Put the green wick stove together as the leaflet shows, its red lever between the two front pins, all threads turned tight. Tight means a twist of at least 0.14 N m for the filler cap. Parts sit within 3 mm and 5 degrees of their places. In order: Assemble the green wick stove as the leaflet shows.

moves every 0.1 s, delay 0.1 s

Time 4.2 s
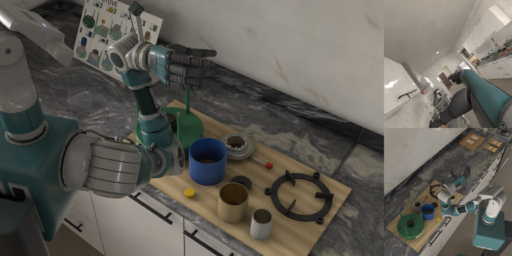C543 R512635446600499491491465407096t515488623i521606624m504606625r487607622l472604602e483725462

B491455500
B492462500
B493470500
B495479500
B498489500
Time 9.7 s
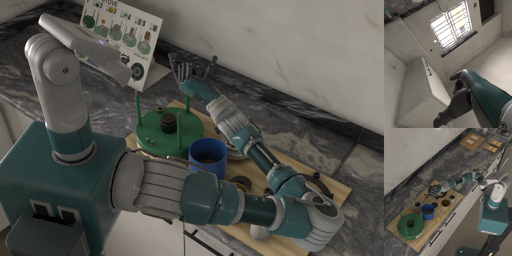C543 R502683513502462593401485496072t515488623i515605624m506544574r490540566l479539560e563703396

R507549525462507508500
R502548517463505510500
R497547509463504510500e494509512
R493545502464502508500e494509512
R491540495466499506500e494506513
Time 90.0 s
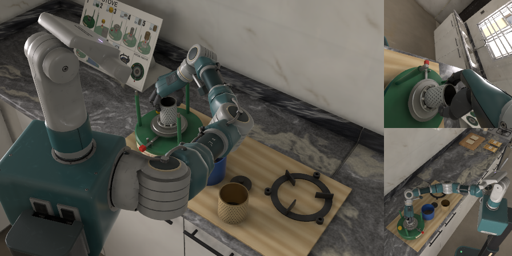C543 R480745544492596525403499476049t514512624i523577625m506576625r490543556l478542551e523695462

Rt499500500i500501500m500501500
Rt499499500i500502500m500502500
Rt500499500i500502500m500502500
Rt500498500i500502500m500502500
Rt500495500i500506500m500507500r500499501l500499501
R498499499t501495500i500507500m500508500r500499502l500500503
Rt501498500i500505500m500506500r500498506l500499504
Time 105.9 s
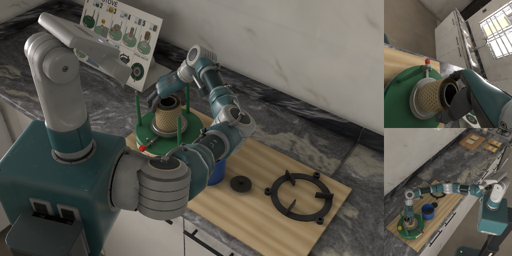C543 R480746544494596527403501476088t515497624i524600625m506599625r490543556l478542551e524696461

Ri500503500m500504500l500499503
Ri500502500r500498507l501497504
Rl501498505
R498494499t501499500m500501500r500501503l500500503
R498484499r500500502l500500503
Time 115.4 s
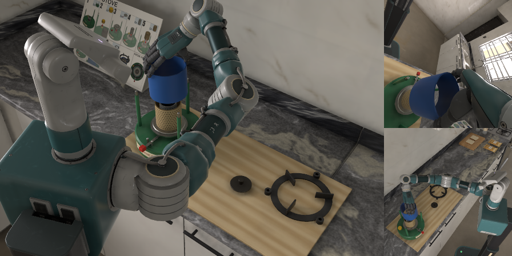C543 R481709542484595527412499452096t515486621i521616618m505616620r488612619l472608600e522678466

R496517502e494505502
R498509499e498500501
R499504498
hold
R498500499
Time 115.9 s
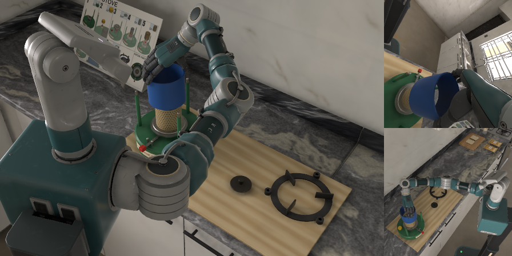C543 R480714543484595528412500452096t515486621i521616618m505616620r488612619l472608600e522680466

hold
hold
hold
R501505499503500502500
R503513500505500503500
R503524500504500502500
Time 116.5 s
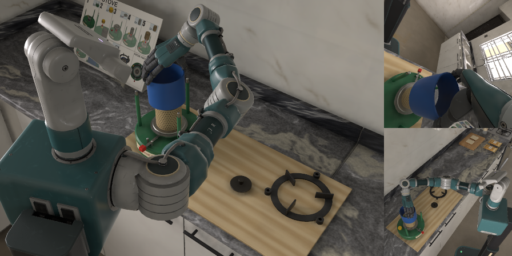C543 R480715543483594529412500452096t515486621i521616618m505616620r488612619l472608600e522680466

R500530499
R498535499
R497535499
R498533498
R499529498t497527503r502488504
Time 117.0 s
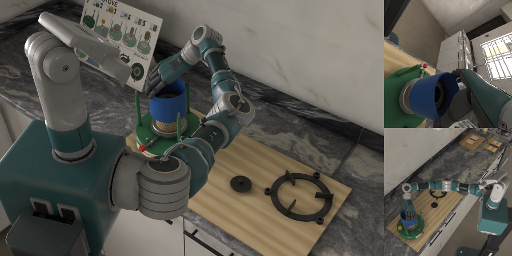C543 R481733544482593532412500452096t515486621i521616618m505616620r488612619l472608600e522691464

R499522498
R498516498
R498511499
R499509499t497526503m499490501r502490503
R499505498
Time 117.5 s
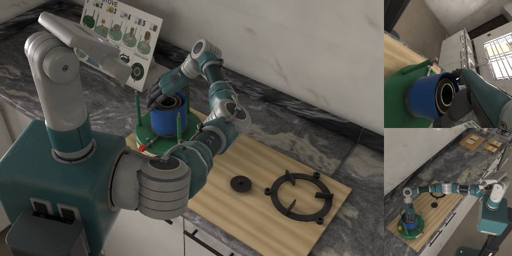C543 R481742544482593532412500452096t515486621i521616618m505616620r488612620l472608600e521694463

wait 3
R498500499t497520503i499485505m500493502r502492502
Rt499506502i500495502m500498501r501497501
Rt500499500i500501500m500501500r500501500
Rt500499499i500501499m500501499r500501499l500502499
Rt500499499i500502499m500502498r500502499l500503498
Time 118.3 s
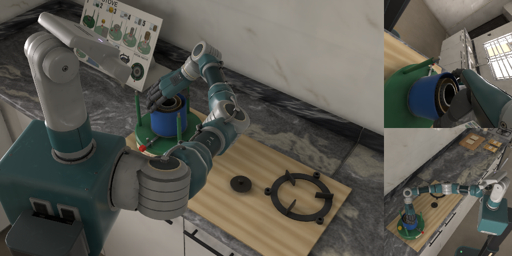C543 R481744544482593532412500452096t515483620i521617617m504617619r488613619l472608600e520695463

Rt500499499i500502498m500503497r500502498l500503498
Rt500496498i500505496m500506496r500507495l500506495
Rt503489493i500506495r500509493l500508493
Rt500491495i500503498m500502499
Rt500494496i500499500m500499500r500503497
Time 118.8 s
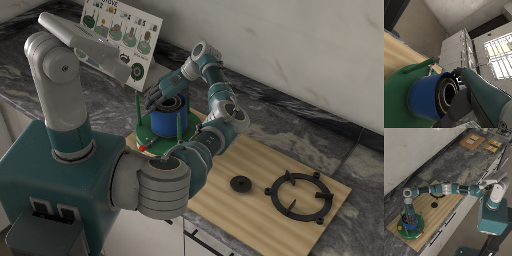C543 R481744544482593532412500452096t517475616i521623613m504623615r488621613l472616594e520695463

R499498498t498498499i500498502
R499488498
R499475498e505487502
R498461499e506481503
R501454496500502500500e511480501
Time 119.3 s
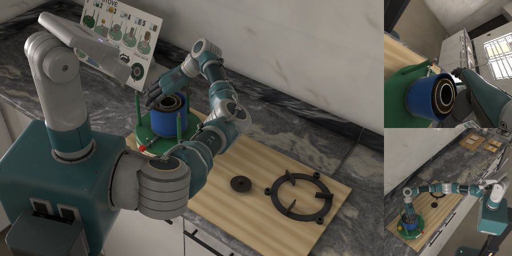C543 R481739544482593532412500452096t515472614i521622614m504622615r488623611l471618591e522693463

R512460486500503500500
R524472475499503500500t500503502i500496503m500498502r500497502l500497503
R528486472499503500500t500505503i500495504m500496504r500495504l500496504
R523495476i500493505m500496504l500495504
R520502478499502500500i500493504m500495503r500495503l500495504
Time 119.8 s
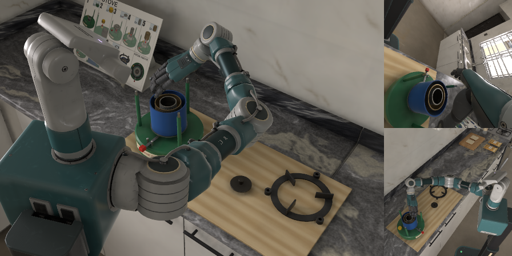C543 R490722536483593533410500456096t515474616i521619617m504620617r488620613l471616594e535688457

R522503477499503500500t500504502i500492504m500492504r500493505l500495504
R526504473499503499500t500509505i500493504m500494503r500495503l500495504
R529506470499503499500t500509505i500495503m500493504r500494504l501493505e526503470
R532508468499503500500t500509505i500495503m500490504r500494503l501493505e526502468
R533509467499503500500t500508503i500494502m500494503r500492503
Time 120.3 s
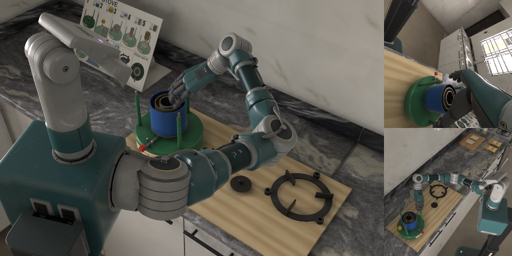C543 R503724524486593533408500460096t515483621i521609623m504611622r488612619l472608600e548692444

R533510467499502500500i500494502m500491501r500489501l500497502
R532511468499502500500t500506501i500494501m500492500r500493500l500496502
R530514469499503500500t500508501i500493500m500490500r500491500l500494503
R528517471499503500500i500494499r499493500l500492504
R525520474499503499500t500510500m500494500l500497501
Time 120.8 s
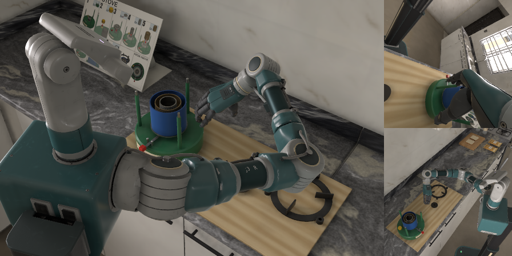C543 R522731506487594532406499465084t515496625i521594627m504596625r488598621l472598605e561694422

R523522477499502499500t500506500i500494499m500493500r500493500l500497501
R520525479499502499500t500509500i500492500m500495500r500494500l500495502
R518528481499503500500t500505500i500494500m500493500r500492500l500493502e506501480
R515531483499503500500t500509500i500496500r500494500l500495501
R514533485500503500500t500510500i500494500m500493500r500493500l500494500
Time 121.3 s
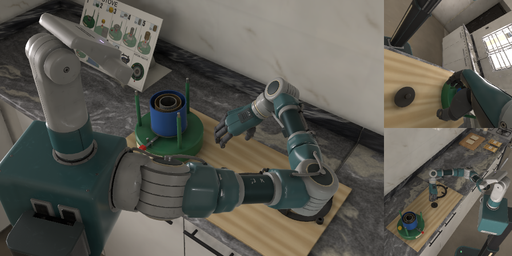C543 R533742496489594531405500469065t515506625i521585626m504588625r487588621l473589609e564695412

R510537488500503499500t500510500i500489500m500490500r500490500l499494499
R508539491499503499500t500501500i500499500m500499500r500494500l499497499
R504539494499502500500t501513498i500493499m500495499r500494500l500495499
R502536496500502500500t500502500i500496500m500497500l500500499
R500527497t500503500m500490500r500495500l500497500
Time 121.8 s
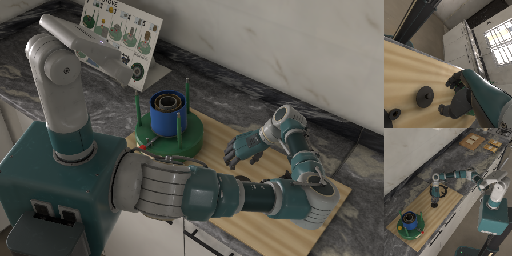C543 R539764491491595531403499474043t515520624i521577625m504579625r487577621l473578609e563701407

R499517498500501499500t500502500i500495500m500496500r500495500l500495500
R499508499i500495500m500495500r500495500
R499503499t500504500m500497500l500496500
R499501499t500506499i500496499m500498500l500498500
Rt501516496i500491498m500495499
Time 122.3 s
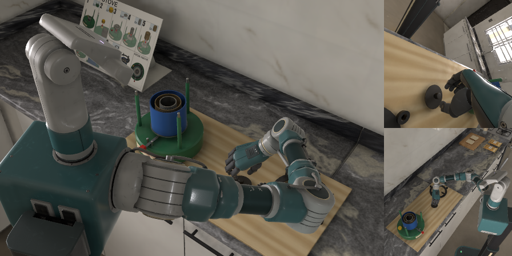C543 R540770490492595531403500475032t515523624i520570626m504571625r487570621l473573609e562703407

Rt500501500i500499500m499500500
Rt500496502i501503501m500500501
Rt499491502m500501501
hold
R499500499i500501500
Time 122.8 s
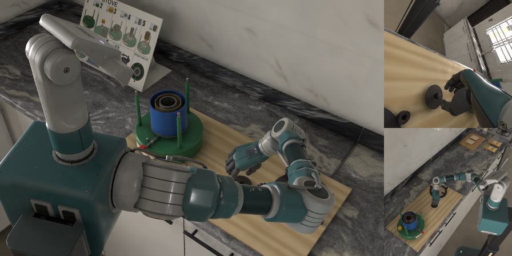C543 R540771490492595531403500475028t515526624i521568625m504570626r487570621l472572609e562703407

R499508499500501500500
R499517499
R498521500e495507506
R498517500
R498509500
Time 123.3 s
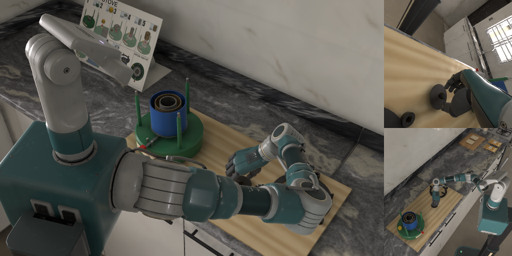C543 R540777490492595531403500476030t515524624i521569625m504569625r487570621l472572609e560705409

hold
R499499499
Rt500502500i500497500m500497500r500498500l500497500
Rt500504500i500495500m500495500r500495500l500495500
Ri500495500m500495500l500495500
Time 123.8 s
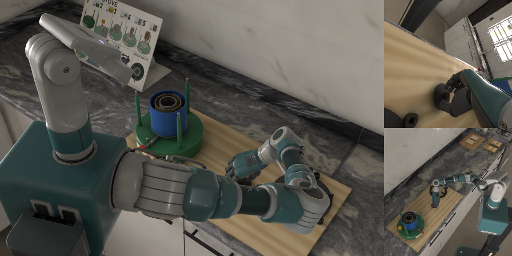C543 R540779490492595531403500476026t515526624i521567626m504567626r487568621l472570609e560706409

Rt500504500i500495500m500494500r500495500l500495500
Rt500503500i500495500m500494500r500495500l500495500
Rt500503500i500495500m500494500r500495500l500495500
Rt500503501i500494500m500494500r500495500l500495500
Rt500504501i500494500m500494500r500495500l500495500
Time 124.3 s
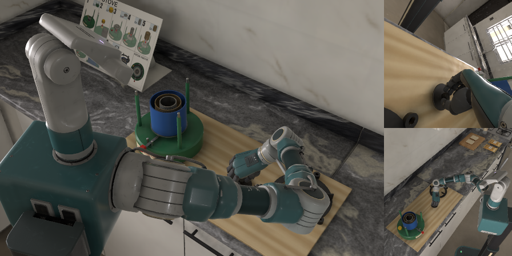C543 R540779490492595531403500476014t515530624i521559626m504558626r487560621l472562609e560706409

Rt500499500i500494500m500499500r500495500l500495500
Rt500505498i500498499m500498499r500493500l500493500
Rt501512496i499496498m500497498
Rt501515496i499496498m500496498
Ri499494498
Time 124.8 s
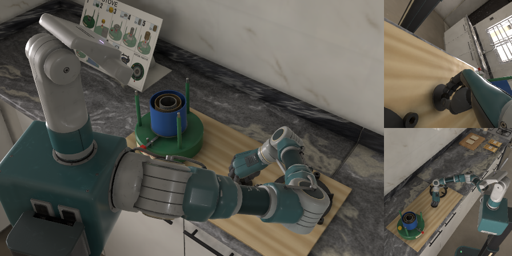C543 R540779490492595531403500476010t515532624i521557626m504557626r487552622l472554609e560706409

Ri500493498m501495498r500499500l501499500
Ri500492497r500499500
hold
hold
R498488499
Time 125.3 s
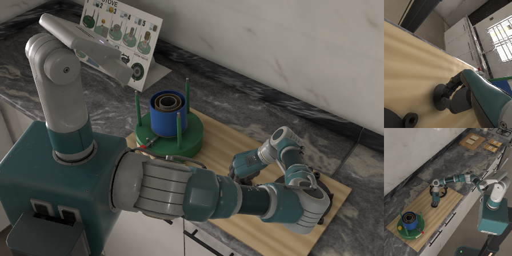C543 R540779490492595531403500476010t515532624i522557625m504557626r487551621l473553609e560706409

R498475500500501500500
R496460502500502500500
R493452504500503500500
R489448508500503500500
R485448511500503500500e506482505
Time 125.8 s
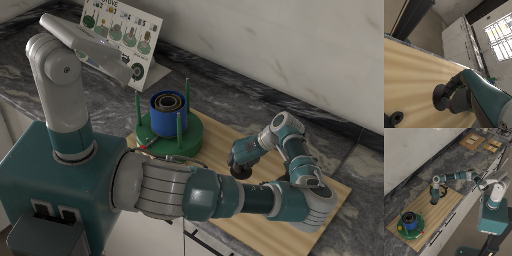C543 R537759492493595531402500480010t515532624i522557625m504557626r487551621l473553609e564699407

R480450515500504500500
R477453519500504500500
R472457523500503500500
R469461526500503500500
R466466529500503500500
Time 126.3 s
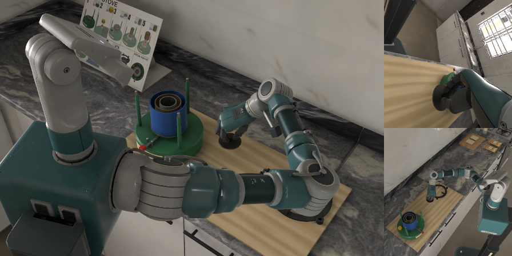C543 R525736503495595531401500486010t515532624i522557625m504557626r487551621l473553609e563694416

R464470531500503500500
R462474532500503500500
R461477532500503500500e483494537
R460478533501503500500i499494498m500494497e481492538
R460479533501503500500e478492538
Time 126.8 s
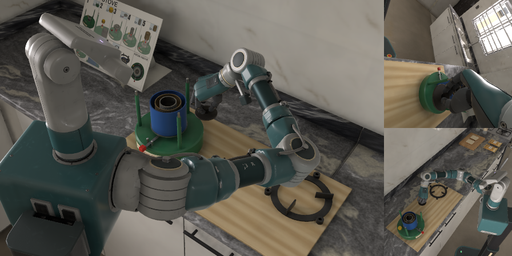C543 R509725518497595531400500490010t515532624i522557625m504557626r487551621l473553609e557692431

R459482534501504500500e474494538
R459486535500504500500e471493537
R458494535500504500500t501514496i499493498e469493535
R460504533501505500500t502516495i499492497m500494497
R467518526501504500500t502517494i499491496m500493497
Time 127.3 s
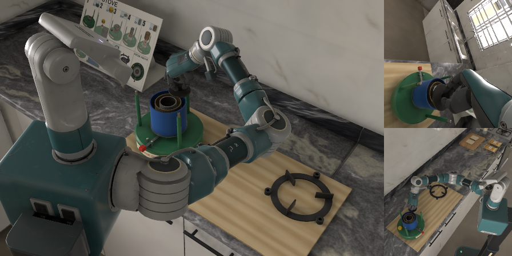C543 R486719538499595531400499498009t515533624i521557626m504557626r487551621l473553609e540688453

R477527518501503500500
R489527508501502500500m501493497
R496519502t501516495
R498510499501501500500t500513496i500491497
R498504499t499510497i500493498m501494497
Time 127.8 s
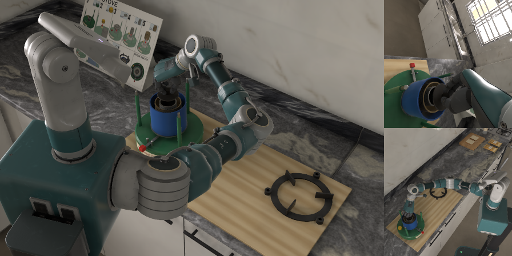C543 R480730543500595532400499501009t516533624i521557625m504557626r487551621l473553609e534693456

hold
R498501499t500511497
hold
hold
hold
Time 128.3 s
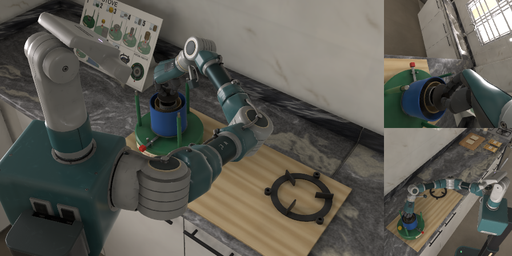C543 R480730543500595532400499502010t516532624i521557625m504557626r487551621l473553609e534693456

R498504498
R497508498
R497510498
R498509499
R498509499
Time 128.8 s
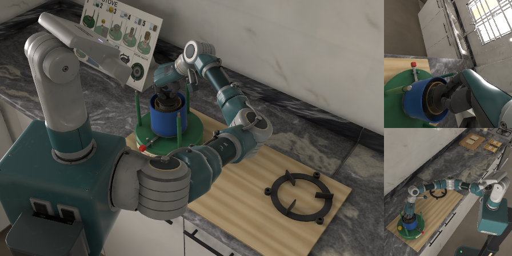C543 R480734543500595532400499502010t516532624i521557625m504557626r487551621l473553609e534695455

R499508499
hold
R499501499
Rt500513496
hold
Rt500510497i499495498m500495498
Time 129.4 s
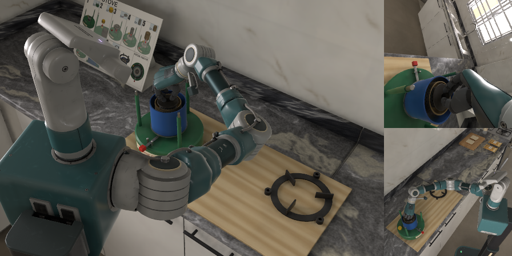C543 R480736543500595532400499502012t515531624i521558625m504558626r487551621l473553609e533696455

Rt500503499i500498499m500498499
Rt500499500i500501500m500501500r500501500
Rt500499500i500501500r500502500l500502500
Rt500498500i500502500m500502500r500503500l500503500
Rt500498500i500503500m500502500r500503500l500504500
Rt500495500i500507500m500507500r500507500l500506500
Rt500497500r500511500l500508500
Rt500499500r500509500l500507500
Rt500501500m500501499r500507500l500507500
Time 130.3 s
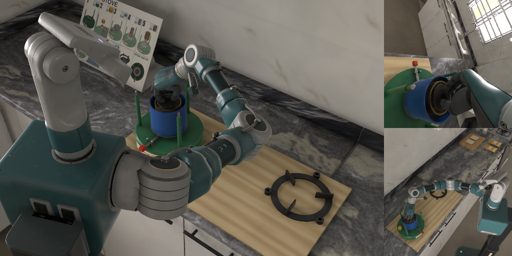C543 R480737543500595532400499502023t515527624i521565625m504565626r487561621l473561609e533696455

R498497499t500501500i500501500m500501499r500504500l500507500
R498488499l500505500
R499477499500501500500t500498500i500502500m500502500r500503500l500504500
R503465497500506499500i500502500m500502500l500503500
R508462494500511499500r500502500e516481494
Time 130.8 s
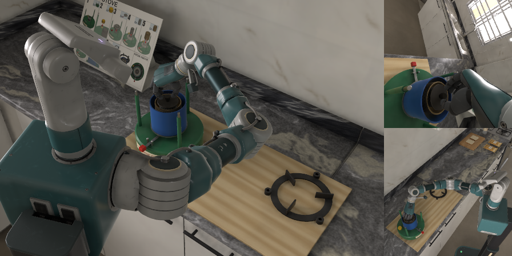C543 R480731543500595532400499503025t515527624i521567625m504567625r487567621l473569609e535693455

R522478487500514500500
R536500480500515500500t500499500
R544514477500515500500
R544517477501514500500
R543519477500513500500
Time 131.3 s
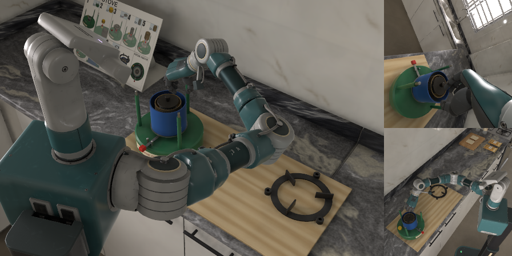C543 R494725536508595531403500525027t515526624i521568625m504568625r487569621l473571609e547692445

R543519477500513499500e524503463
R543518477500513499500e522500463
R543518477500513500500e520500463
R543518477500513500500
R544518478500513499500
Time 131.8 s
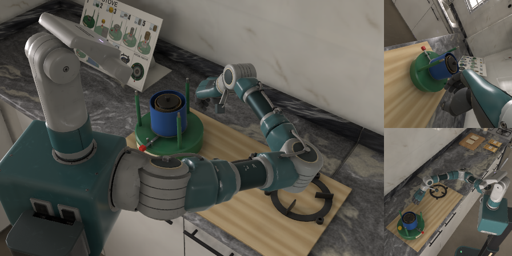C543 R520736524516595528413500549028t515525624i521568625m504568625r487569621l473571609e561693422

R544517478500513499500
R543518478500513500500
R543518477500513500500
R544518477500513499500
R544518477500513499500
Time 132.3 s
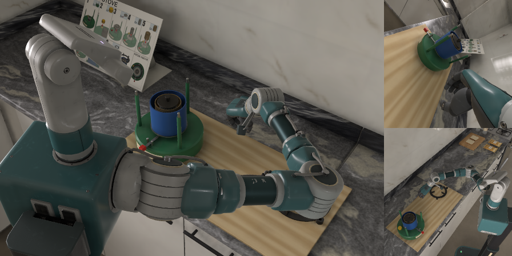C543 R543745513522595524427500568028t515525624i521568625m504568625r487569621l473571609e566692405

R543518478500513499500
R543518478500513500500
R544518478501513500500e503493480
R543520478501513499500e503492484
R540523479500513499500
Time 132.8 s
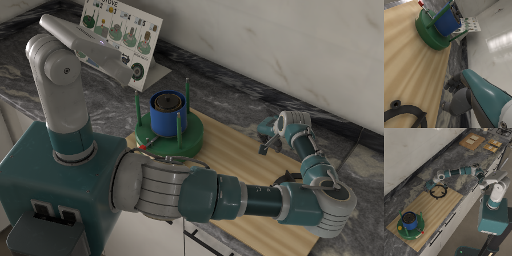C543 R567755501527594519444500583028t515525624i521568625m504568625r487569621l473571609e568689393

R529528484500513499500
R518532490500512500500
R506528496500509500500
R501518499500505499500
R498508499500503499500
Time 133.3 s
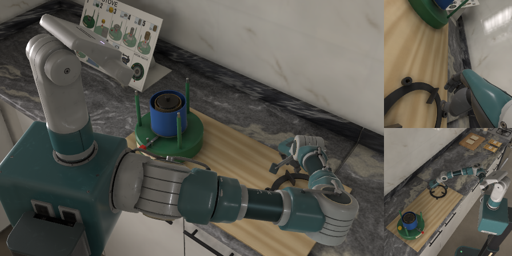C543 R579769496531594512462500592028t515525624i521568625m504568625r487569621l473571609e568692393

R498503499
R498501499
hold
hold
hold
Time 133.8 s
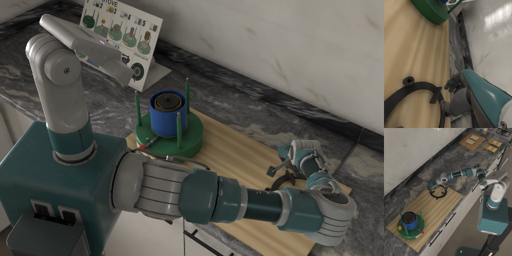C543 R579771496531594512463501593028t515525624i521568625m504568625r487569621l473571609e568692393

hold
hold
R498498500
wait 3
Rt500499500i499502500
Rt500491502i499511502m500493496r500495498l500499500
Rt500478502i497525502m501479478r501479485l503486495
Rt500468500i495532499m502477461r502473467l506472480
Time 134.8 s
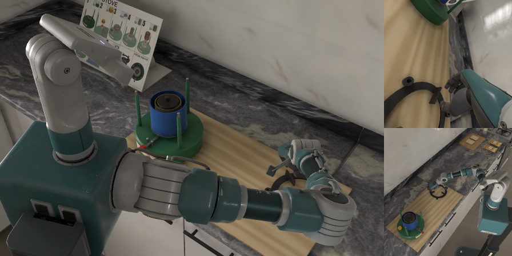C543 R579771496531594512463501593034t515521626i521575627m504564623r487566620l473570609e568692393

Rt500471497i495526496m502486460r503477453l506471462
Rm501497474r502492461l503482460
Rm500499490r501499481l501495474
Rm500499494r500500496
Rr500500498
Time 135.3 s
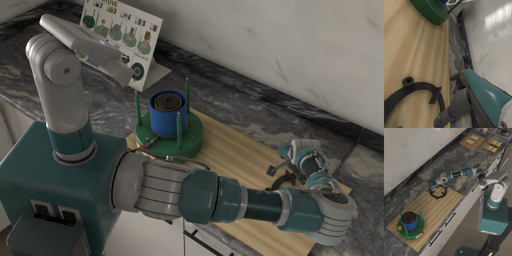C543 R579771496531594512463501593072t515488623i515606624m506544577r490540569l479538564e568692393

R498501499t500502501i500498501r500501497l500501496
R498503500
R498505500t501504501i500496501
R498506500501500500500t501511503i500493502m500500499r500500499l500500498
R498507499t500503501i500496501m500499500l500500499
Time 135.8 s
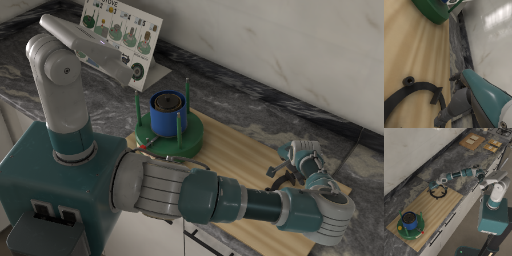C543 R579773496531594512463500593065t515492624i515601625m506544574r490540566l479539560e567693394

R498508499t500504501i500494501m500499500
R498508499t500509502i500487502m500500498r500500498l501500498
R498507500t500501499i500498499m500501500r500500501l500500501
R498507500i500500499
R498507499i500503498
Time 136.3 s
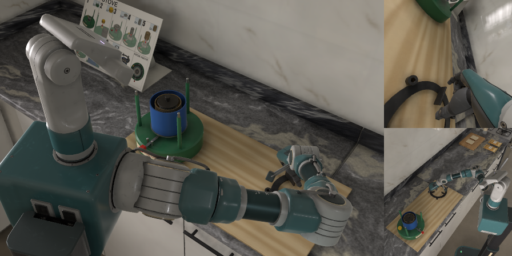C543 R579777496531594513463500593055t515499625i515593626m506544574r491540566l478539559e566696395

R498507499t500501499i500497500m500500501
R498507499t500504500
R498506499t500505500i500496500
R498505499t500505500
R498503499t500505500
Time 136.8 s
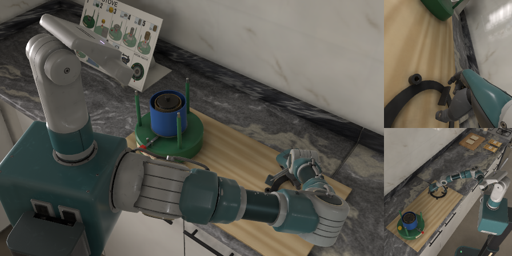C543 R579781496531594513463500593049t516502624i515589625m506544574r491540567l478539560e566697396

Rt500507500i500493500m500500499r500500499l501500499
Rt500501500i499500500m500499500l501500500
Rt500505500i500494500m500500499l500500499
Rt500516499i501485499m500500497r499500498l500500498
Rt499504500i500495500m500501500r499500500l500500501
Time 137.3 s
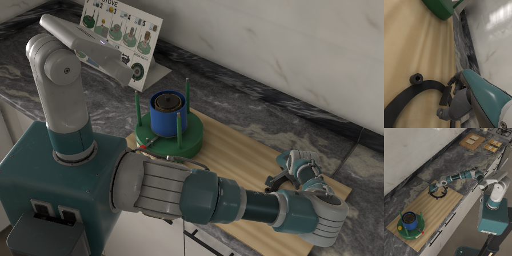C543 R579781496531594513463500593036t515511624i515581625m506544573r490540565l479539559e566698396

Rt500505500i500498500m500500501r500500501l500500501
Rt500506499i500492499m500500501r500500501l500500501
Rt501519497i502479496m500500498r500500497l500500498
Rt502530493i503469492m500500497l501500497
Rt502530493i503469492m500500497
Rt502532492i504468491m500500497r500500497l501501497
Rm500500497
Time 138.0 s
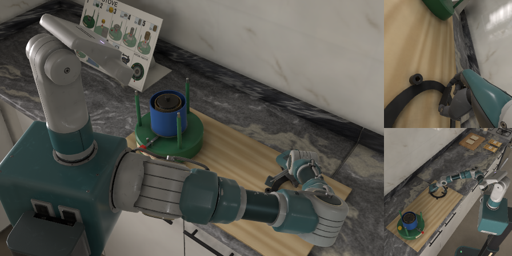C543 R579781496531594513463500593031t515515624i514577625m506544570r490540562l479539557e566698396

Rm500500497r500500497l501500498
Rm500500497r500501497l500500498
hold
R498497499m500500497r500501497l500500498
R497488499500496500500
R496477499500492499500m500500497r500501498l500501498
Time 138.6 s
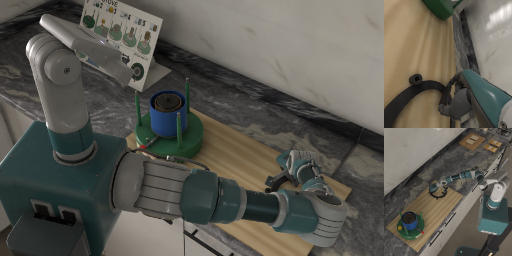C543 R579781496531594513463500593031t515515624i516577625m506544566r490541558l479540553e566698396

R495465500500487499500
R491458500500484500500
R488455502500482500500m500501499r499501499l500501499
R483456504500481500500
R479459505499480500500
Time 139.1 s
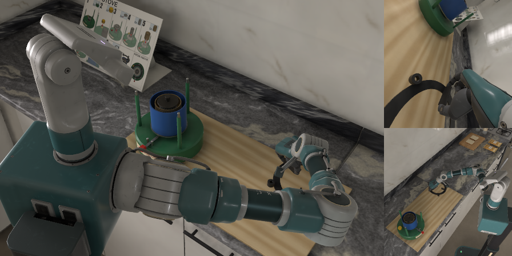C543 R577765497528594520443499583031t516515624i516577625m506544563r490542556l478541551e568691392

R477462506499481500500
R474467507499481500500
R471470508500481500500
R467473509499481500500e499499516
R464475510499481499500e498500520
